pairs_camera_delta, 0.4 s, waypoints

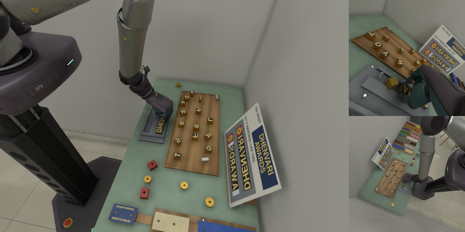R -46 -1 781, -2 68 73, 98 14 -11, 11, tips 15 27 124, 15 63 125, 7 44 65, -10 42 57, -22 42 52. Base. Camera 610, 1 -68 -73

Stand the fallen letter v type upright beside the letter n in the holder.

position x=+0 y=+0 z=-1 grip=+2 thumb thumb_x=+0 thumb_y=-2 thumb_z=+0 index index_x=+0 index_y=+2 index_z=+0 middle middle_x=+0 middle_y=+0 middle_z=+0 ring ring_x=+0 ring_y=+0 ring_z=+0 little little_x=+1 little_y=-1 little_z=+0 | base forward=+0 left=+0 turn_left=+0.0
